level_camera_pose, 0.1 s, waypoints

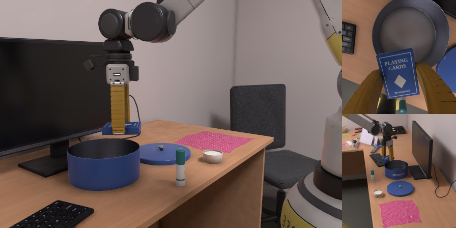R -128 185 773, 1 100 0, 0 0 100, 64. Camera 332, 0 18 98, 100 0 0
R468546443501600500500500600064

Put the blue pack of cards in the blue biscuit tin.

R460543449500600500483500599058
